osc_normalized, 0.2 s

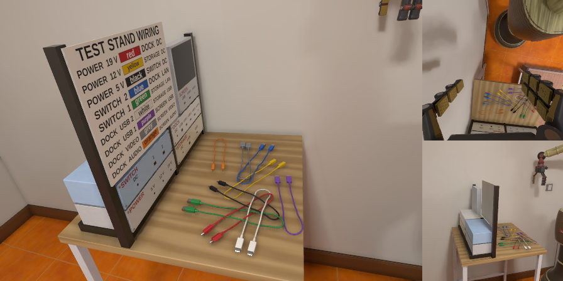R 292 -299 446, 1 -1 -100, 1 100 -1, 125. Base. Camera 698 537 549, 14 -87 -48, -99 -10 -10

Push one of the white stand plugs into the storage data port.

[0.221, 0.062, -0.124, 0.000, -0.072, -0.050, -0.28, 0.000, 0.000, 0.000]
